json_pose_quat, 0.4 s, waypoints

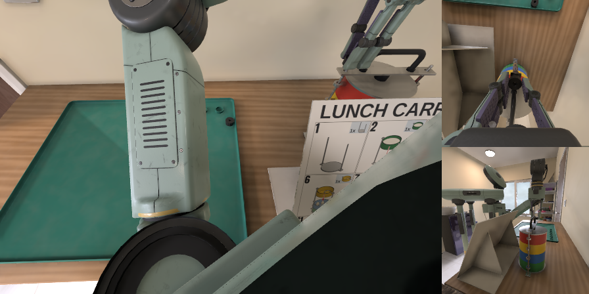R 370 -438 247, 0 0 -100, 89 -46 0, 25. Base. Head -33 55. Camera 217 -39 437, 48 -31 -82, -54 -84 0
{"arm": {"position": [0.370, -0.438, 0.247], "rotation": [0.000, 0.853, 0.521, -0.002], "gripper": 0.025}, "base": [0.000, 0.000, 0.000], "head": [-0.576, 0.958]}

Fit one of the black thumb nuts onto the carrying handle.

{"arm": {"position": [0.370, -0.438, 0.242], "gripper": 0.019}}
